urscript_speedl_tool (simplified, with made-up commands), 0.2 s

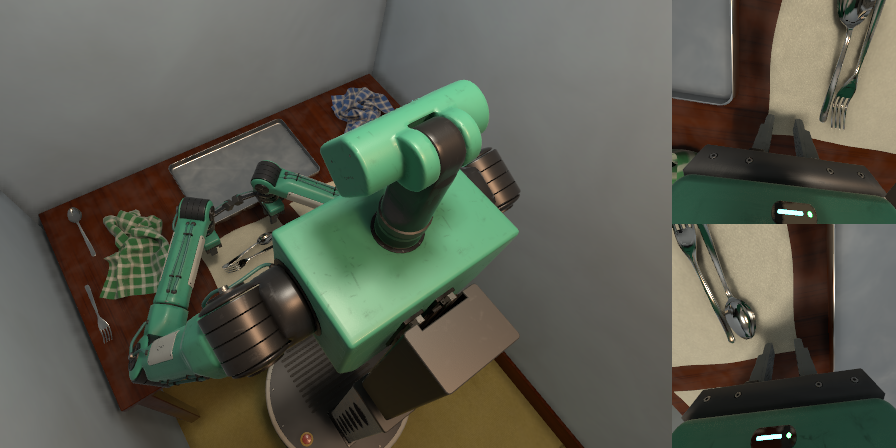R -106 1160 672, 0 100 0, -56 0 83, 30. L -274 1161 555, 1 100 1, 56 0 -83, 29. Base. Camera 1996, 8 87 49, 100 -9 0

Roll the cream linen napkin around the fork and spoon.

right: speedl(in_tool([0.001, 0.000, 0.007, 0.00, 0.00, 0.00]), a=5)
right: rq_move(186)
left: speedl(in_tool([-0.001, 0.000, 0.007, 0.00, 0.00, 0.00]), a=5)
left: rq_move(188)
set_base([0.000, 0.000, 0.00])
